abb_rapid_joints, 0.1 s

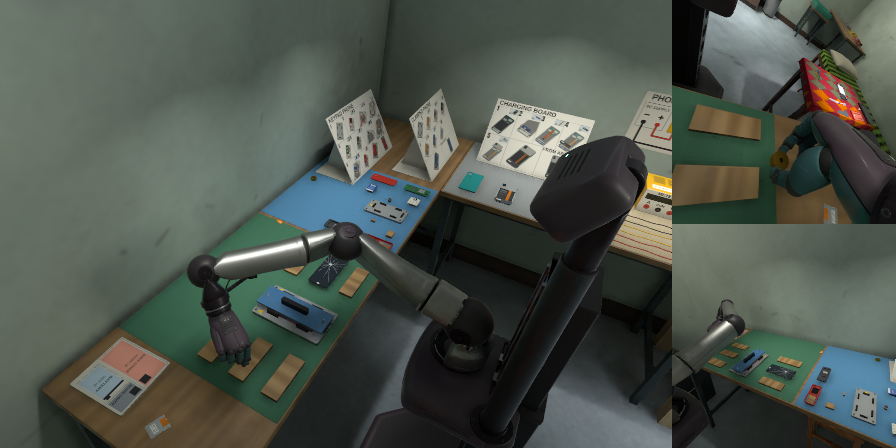R joints 3 77 81 54 -38 99 -101, 514 293 100, 0 0 -100, -91 42 0, 11, tips 16 28 124, 15 63 126, 6 45 63, -10 43 56, -22 41 51. Torso joints 611. Base. Camera 46 742 1012, 36 -70 -62, -87 -49 5
MoveAbsJ [2.5,76.7,81.0,54.3,-37.6,99.0,-101.5], vmax, fine, tool0;
g_MoveTo 10.6;
Set_thumb [15.7,28.5,124.2];
Set_index [15.5,62.9,125.6];
Set_middle [6.4,45.3,62.9];
Set_ring [-10.0,43.2,55.8];
Set_little [-21.8,41.5,51.3];
Set_torso [610.6];
Set_base [0.0,0.0,0.0];

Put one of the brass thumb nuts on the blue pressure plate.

MoveAbsJ [2.7,76.7,81.0,54.3,-37.6,99.1,-101.6], vmax, fine, tool0;
g_MoveTo 0.0;
Set_thumb [16.3,46.3,118.7];
Set_index [17.5,44.8,119.5];
Set_middle [6.3,45.5,63.0];
Set_ring [-10.1,43.5,55.5];
Set_little [-21.1,40.7,52.2];
Set_base [6.3,-15.8,0.3];
